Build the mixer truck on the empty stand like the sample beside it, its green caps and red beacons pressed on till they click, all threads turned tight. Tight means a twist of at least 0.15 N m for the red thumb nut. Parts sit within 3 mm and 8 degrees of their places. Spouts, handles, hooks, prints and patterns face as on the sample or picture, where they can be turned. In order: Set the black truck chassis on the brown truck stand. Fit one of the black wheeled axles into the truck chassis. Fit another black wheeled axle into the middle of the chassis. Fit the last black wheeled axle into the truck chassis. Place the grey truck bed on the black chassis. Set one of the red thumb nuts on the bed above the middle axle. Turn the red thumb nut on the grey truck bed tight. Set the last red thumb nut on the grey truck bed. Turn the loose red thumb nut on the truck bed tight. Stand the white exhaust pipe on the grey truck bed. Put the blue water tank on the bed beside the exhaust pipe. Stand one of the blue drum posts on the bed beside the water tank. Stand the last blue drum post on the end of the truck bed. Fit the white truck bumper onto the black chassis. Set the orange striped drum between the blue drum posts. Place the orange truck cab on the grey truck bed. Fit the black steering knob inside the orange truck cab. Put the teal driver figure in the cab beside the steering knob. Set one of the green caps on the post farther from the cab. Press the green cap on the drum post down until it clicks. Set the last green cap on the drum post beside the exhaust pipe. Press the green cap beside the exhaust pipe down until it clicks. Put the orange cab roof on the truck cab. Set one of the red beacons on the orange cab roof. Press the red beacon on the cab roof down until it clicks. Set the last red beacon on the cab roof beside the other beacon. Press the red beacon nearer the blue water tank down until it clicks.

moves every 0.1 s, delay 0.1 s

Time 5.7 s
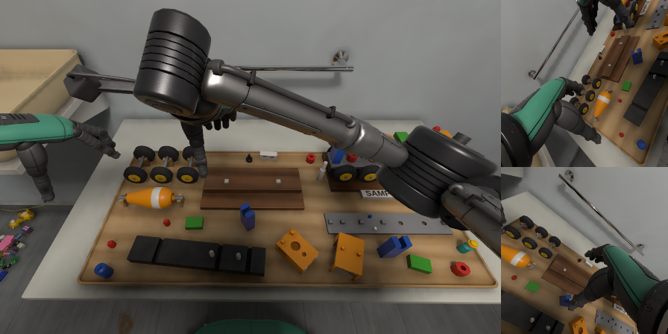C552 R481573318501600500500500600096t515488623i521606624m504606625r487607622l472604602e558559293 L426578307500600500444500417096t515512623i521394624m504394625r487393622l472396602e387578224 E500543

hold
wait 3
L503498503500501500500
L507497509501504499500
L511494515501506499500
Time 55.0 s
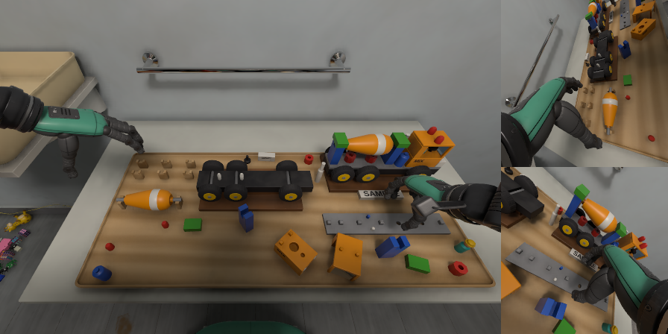C552 R585616311500600501499499600064t515507624i524586626m507587625r490540566l479539560e629528224 L423589324499600501417500445096t515519620i521388620m504387621r488387618l471390598e373537235 E500543

L500500500
hold
R500501500
R500507500499500499500
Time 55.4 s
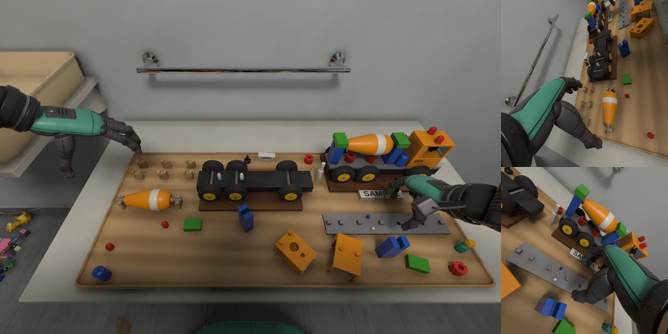C552 R585616311500600501499499600064t515507624i524586626m507587625r490540566l479539560e629528224 L423589324499600500417499445096t515519620i521388620m504387621r488387618l471390598e373537235 E500543

R500515499
R500522499
R500525499
R499526499
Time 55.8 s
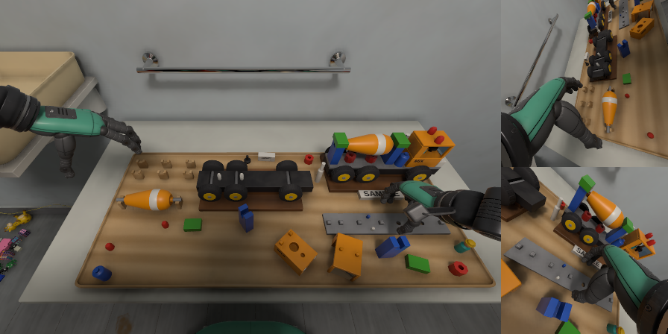C552 R586624310500600500499500600064t515507624i524586626m507587625r490540566l479539560e629533227 L423589324499600500417499445096t515519620i521388620m504387621r488387618l471390598e373537235 E500543

R499524499
R500519500
R500514500
R500509500
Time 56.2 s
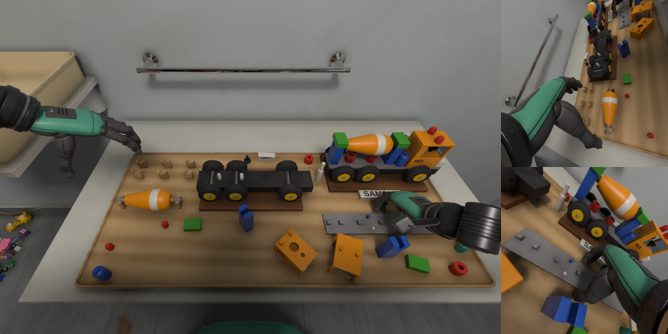C552 R585632311500600500499500600064t515507624i524586626m507587625r490540566l479539560e629538230 L423589324499600500417499445096t515519620i521388620m504387621r488387618l471390598e373537235 E500543

R500506499
R501506499
R501507499t500503500i500499499m500498500
Rt500506500i500493500m500492500
Rt500510500i500489500m500489500
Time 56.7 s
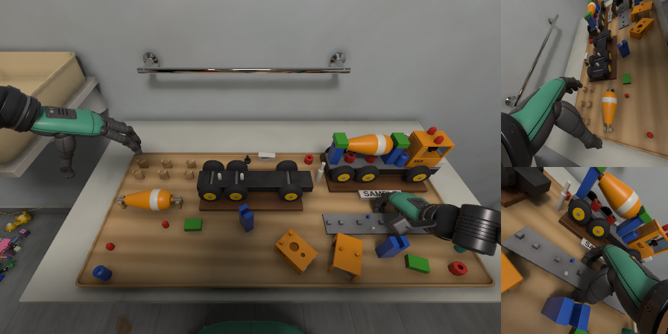C552 R586633311500600501499499600064t515507624i523586625m507586625r490540566l479539560e629538230 L423589324499600501417499445096t515519620i521388620m504387621r488387618l471390598e373537235 E500543

Rt500506500i500498500m500498500
Rt501516500i500494500m499495500r500500498l500500498
Rt501525497i499490499m499492498r500500497
Rt502527496i499488499m499490498r500500497l501500497
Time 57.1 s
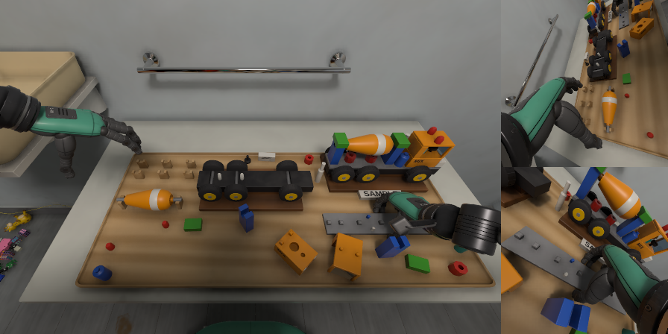C552 R585633311500600501499499600059t515509624i524583625m506582625r490540565l478540559e629538230 L423589324499600501417499445096t515519620i521388620m504387621r488387618l471390598e373537235 E500543

Rt502527496i499488499m500491498r500500497
Rt502525496i499487499m500490498r500500497l501501498
Rm500488498r500500497l501500498
Rt502525496m500489499r500500497l500500498 L501500501
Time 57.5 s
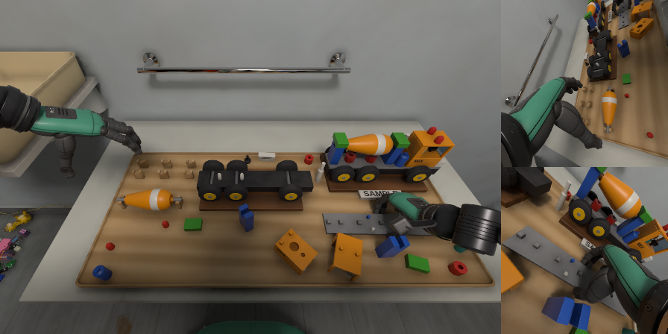C552 R585633311500600501499499600051t515514624i523580625m506580624r490540562l479540556e629538230 L423589324499600501417499445096t515519620i521388620m504387621r488387618l471390598e373537235 E500543

Rm500490498l500500498
Rt502526496r500501497l500500498
hold
Ri499487498l500501498
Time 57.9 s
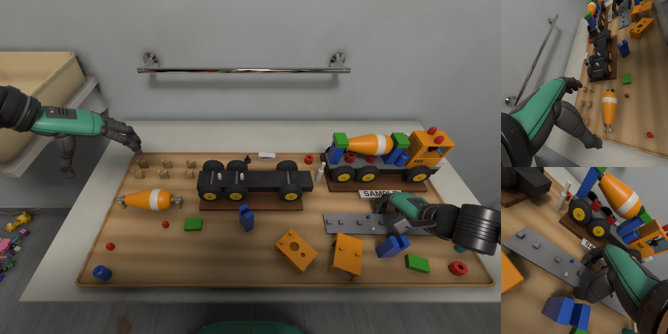C552 R585633311500600501499499600051t515513624i523580625m506579625r490541558l479540553e629538230 L423589324499600501417499445096t515519620i521388620m504387621r488387618l471390598e373537235 E500543

hold
R501506499t502523496i500489498m500491498r499501499
R501501499t502520497i500491499m500492498l500501499
R501492499t501518498m500493499
R501478500t501516498i499492500r500501499
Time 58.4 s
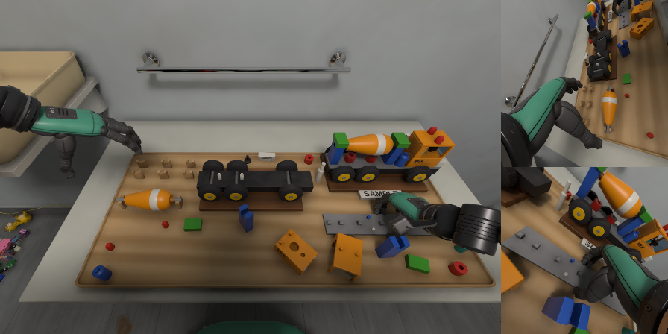C552 R585632310500600500499500600051t515514624i524580625m506580625r490542557l478542551e629537229 L423589324499600500417499445096t515519620i521388620m504387621r488387618l471390598e373537235 E500543

R501460501501497500500t501513499i499494500m500494499
R501448501501491500500r500502499
R500444501500483500500e498469478
R498447502500476500500e496472482
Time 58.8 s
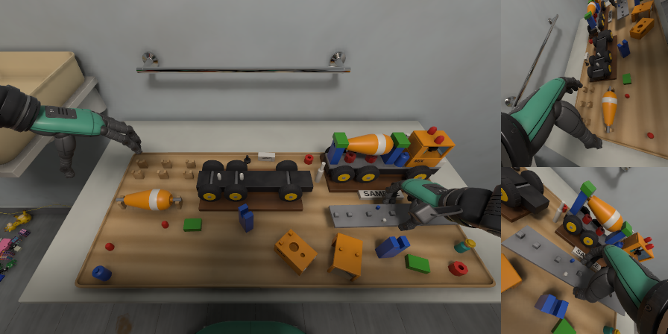C552 R586614310501600500487500599051t515514625i523580626m506580625r490543556l478542551e629526223 L423589324499600500417499445096t515519620i521388620m504387621r488387618l471390598e373537235 E500543

R494452504500472500500
R487458507500469500500
R479462509501467501500
R471471511501465501500
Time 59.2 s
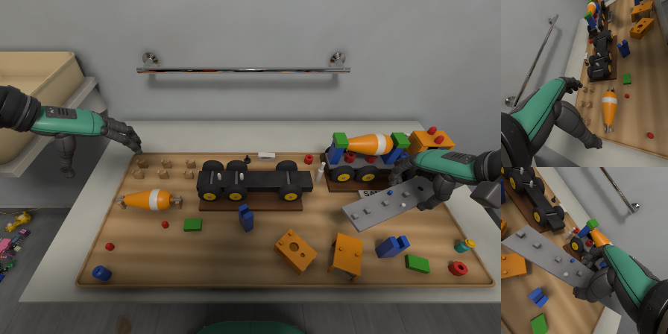C552 R581597312501600500448500585051t515514625i523580626m506580625r490543556l478542551e628521221 L423589324499600500417499445096t515519620i521388620m504387621r488387618l471390598e373537235 E500543

R466480511500465501500
R463490512500465501500
R462495512500465501500
R463499512500465500500
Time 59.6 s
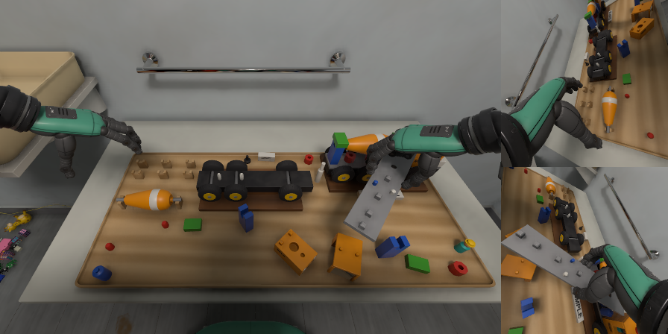C552 R568591316500600501417499556051t515514625i523580626m506580625r490543556l478542551e629532229 L423589324499600500417499445096t515519620i521388620m504387621r488387618l471390598e373537235 E500543

R463500511500466500500
R464500511500466500500
R464500511500466500500e473532551
R464500511500465500500e468524552
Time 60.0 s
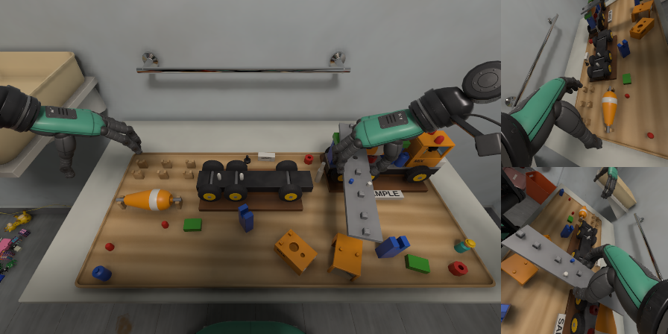C552 R552591321499600500400499504051t515514625i523580626m506580625r490543556l478542551e620553253 L423589324499600500417499445096t515519620i521388620m504387621r488387618l471390598e373537235 E500543

R463500511500465500500e464518550
R463500510500466500500
R464500510500466500500
R464500510500466500500
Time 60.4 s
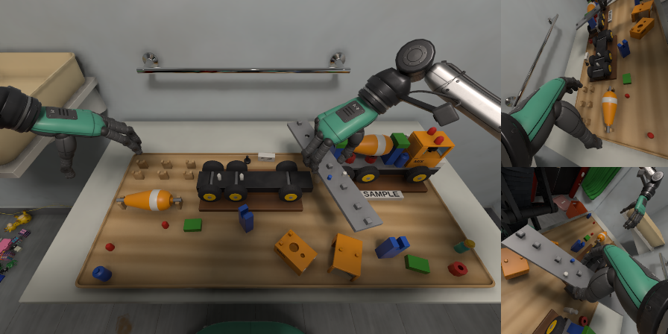C552 R538591326499600500410499457051t515514625i523580626m506580625r490543556l478542551e605559273 L423589324499600500417499445096t515519620i521388620m504387621r488387618l471390598e373537235 E500543

R463500511500466500500
R461500512501466500500
R460500512501465500500e445484535
R459502512501465500500e444473532
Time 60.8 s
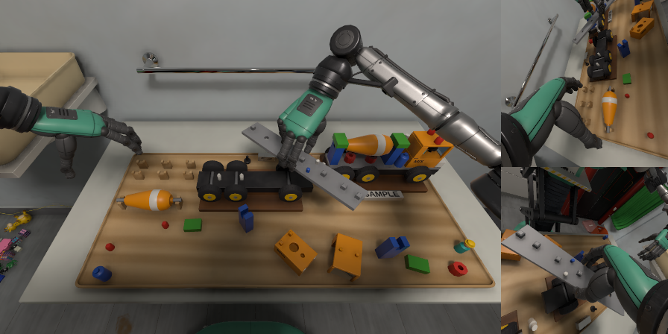C552 R525592330499600499435498424051t515514625i523580626m506580625r490543556l478542551e589559285 L423589324499600500417499445096t515519620i521388620m504387621r488387618l471390598e373537235 E500543

R459507512501466499500e440467528
R460518512501466499500e432471520
R465527512501467500500e428483511
R477535508501473500500e439497501
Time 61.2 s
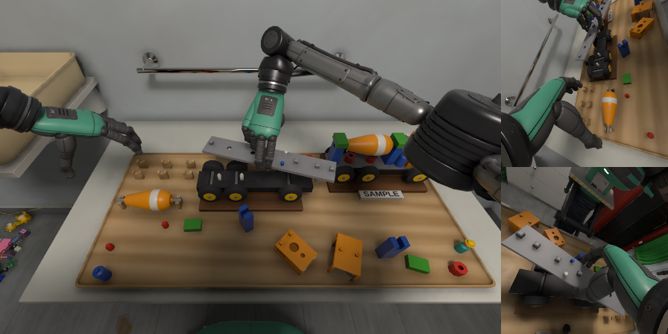C552 R507598335500600498484498401051t515514625i523580626m506580625r490543556l478542551e556546297 L423589324499600500417499445096t515519620i521388620m504387621r488387618l471390598e373537235 E500543

R489539504501480500500
R497533501501489500500
R500523500
R500511500
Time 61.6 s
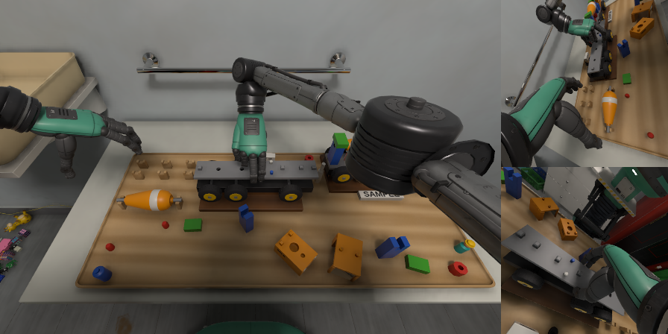C552 R504610337500600498502498400051t515514625i523580626m506580625r490543556l478542551e544549295 L423589324499600500417499445096t515519620i521388620m504387621r488387618l471390598e373537235 E500543

R500504500
hold
hold
hold
R500501500500500501500
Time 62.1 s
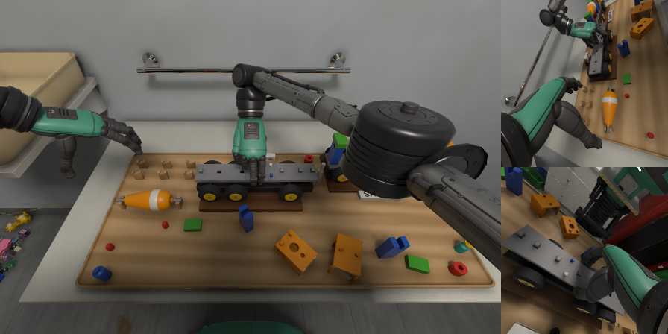C552 R504612337500600499502499400051t515514625i523580626m506580625r490543556l478542551e543550295 L423589324499600500417499445096t515519620i521388620m504387621r488387618l471390598e373537235 E500543

R500503501500499502500
R500505501500498502500
R499505501500499502500
R499505500
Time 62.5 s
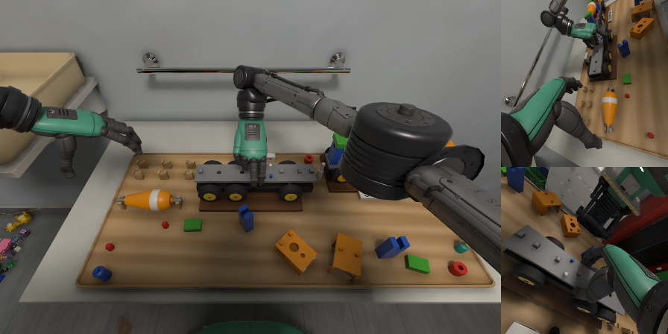C552 R504614337498600498503499400051t515514625i523580626m506580625r490543556l478542551e542551294 L423589324499600500417499445096t515519620i521388620m504387621r488387618l471390598e373537235 E500543

R500505500
R500506500
R500506500
R500506500
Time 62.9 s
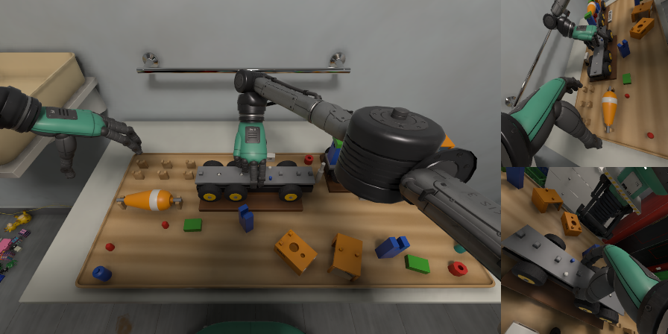C552 R504617337497600498503498400051t515514625i523580626m506580625r490543556l478542551e540552294 L423589324499600500417499445096t515519620i521388620m504387621r488387618l471390598e373537235 E500543

R501505500
R501504500
R500504500
R500504499
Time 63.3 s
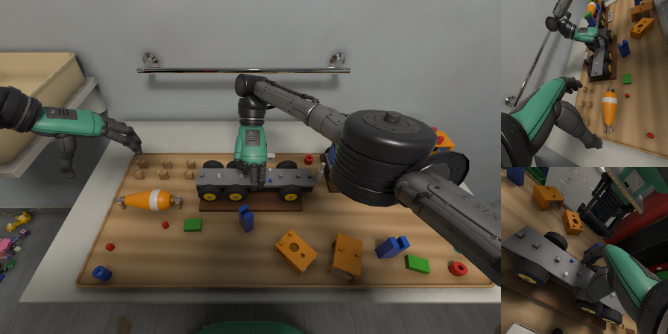C552 R504618337497600498503498400051t515514625i523580626m506580625r490543556l478542551e539552293 L423589324499600500417499445096t515519620i521388620m504387621r488387618l471390598e373537235 E500543

R500503499
hold
R500501500
hold
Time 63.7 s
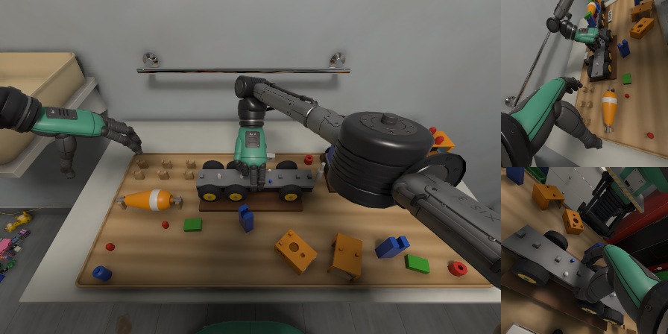C552 R504619337497600499503499400051t515514625i523580626m506580625r490543556l478542551e538553293 L423589324499600500417499445096t515519620i521388620m504387621r488387618l471390598e373537235 E500543

hold
Rt501513499
R500500500t500506500i500497500m500497500
Rt500499500i500501500m500501500
R500499500
Rt500499500i500502500m500502500
Rt500498500i500502500m500502500
R500498500t500497500i500504500m500503500
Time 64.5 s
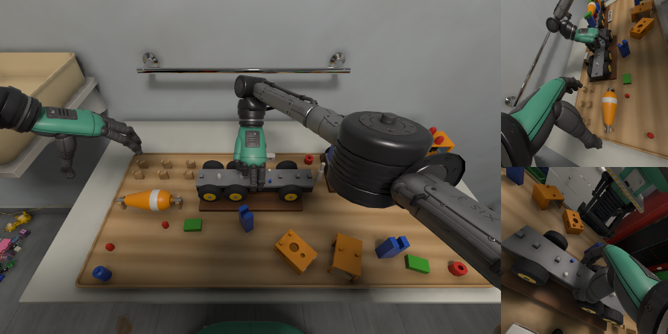C552 R504619337497600498503499400055t515511625i524582626m506582625r490543556l478542551e538553293 L423589324499600500417499445096t515519620i521388620m504387621r488387618l471390598e373537235 E500543

R500490500t500493500i500506500m500506500r500500503l500499501
R502482499t500503500i500497500m500497500r500497510l501497509
R512477495500504500500i500493500m500495500
R523477489500509500500t500511500i500490500m500495500e563496507
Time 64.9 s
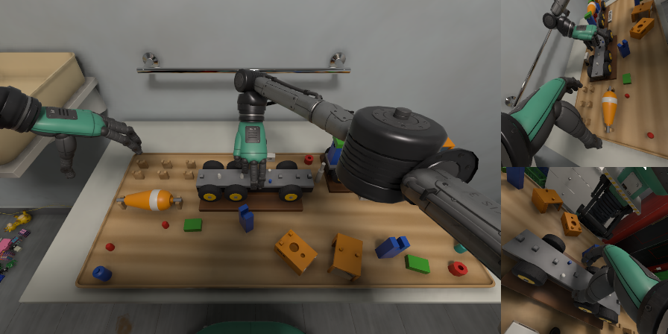C552 R504614337498600499503499400059t515509625i524584626m506584625r490541562l479539556e541552294 L423589324499600500417499445096t515519620i521388620m504387621r488387618l471390598e373537235 E500543

R536481484500514500500t500504500i500495500m500495500
R545488478499517500500t500504500i500497500m500495500
R550494476499520501500t500500499m500499500
R551498475499522500500t500506499i500496499m500498499r500500499l500501499e573504475
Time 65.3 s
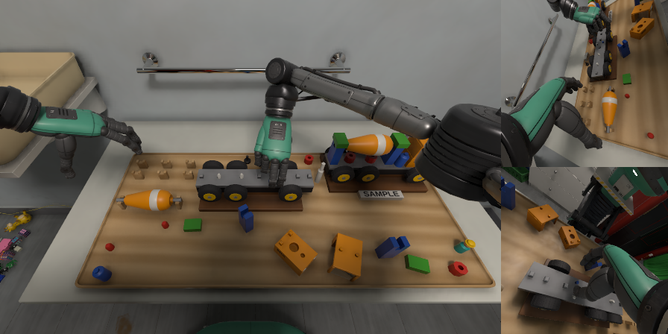C552 R519608330498600500484500401045t515516625i524577626m506577625r490541566l479539560e569551294 L423589324499600500417499445096t515519620i521388620m504387621r488387618l471390598e373537235 E500543

R552500475499523500500t500502500i500499500m500499500r500500501l500501500e568501469
R552501474499524500500t500503500i500498500m500497500r500499500e563499463
R553500475499525500500t500499500i500501500m500499500r500500501e558497457
R552500475499526500500t500499500l500499500e553493453
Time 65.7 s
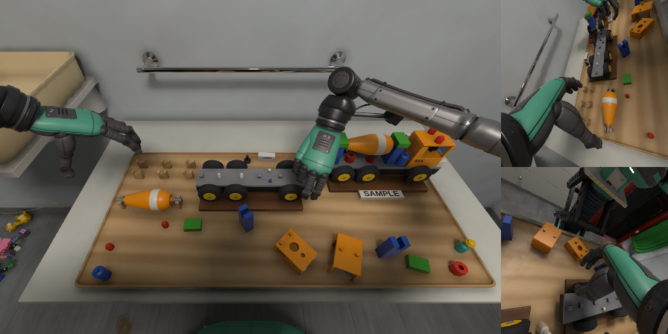C552 R540607320498600501453500412040t515519624i524574626m506575625r490540566l479540560e597552282 L423589324499600500417499445096t515519620i521388620m504387621r488387618l471390598e373537235 E500543

R552500475499526500500m500501500
R552500475499526500500
R553500476499526500500
R553500476499526500500
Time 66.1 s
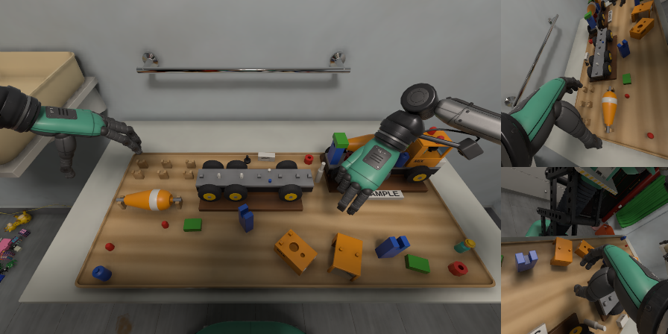C552 R563607309498600501422499438042t515518624i524575625m506576625r490540566l478539560e621547256 L423589324499600500417499445096t515519620i521388620m504387621r488387618l471390598e373537235 E500543

R553500475499526500500
R552500475499526499500
R552500475500526499500
R552499475500524499500
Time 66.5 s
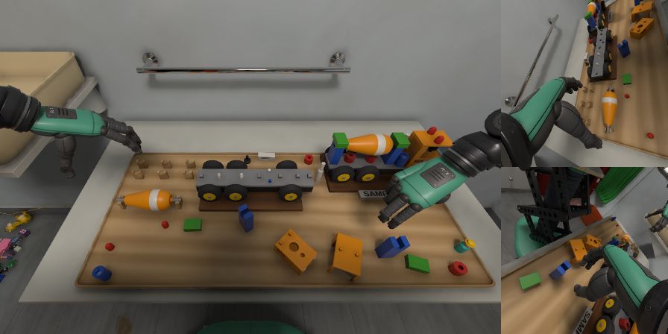C552 R581607300499600500406499466042t515518624i524575625m506576625r490540566l478539560e627540239 L423589324499600500417499445096t515519620i521388620m504387621r488387618l471390598e373537235 E500543

R552500474500523500500
R552502475499522500500e499479460
R551508475499521500500e497484467
R549516477499519500500e497490476
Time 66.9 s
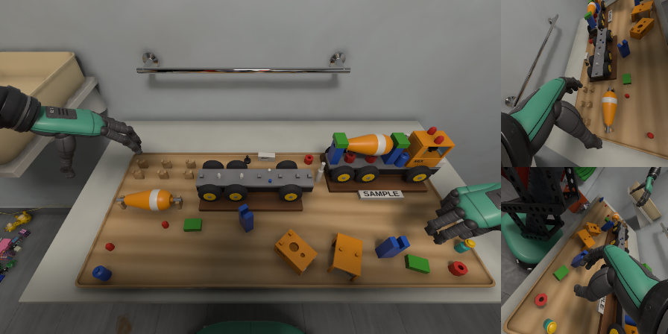C552 R604609289499600500400499501042t515518624i524575625m506576625r490540566l478539560e629528217 L423589324499600500417499445096t515519620i521388620m504387621r488387618l471390598e373537235 E500543

R538526481500516499500
R524534488500512499500
R511534494500507499500
R503528498
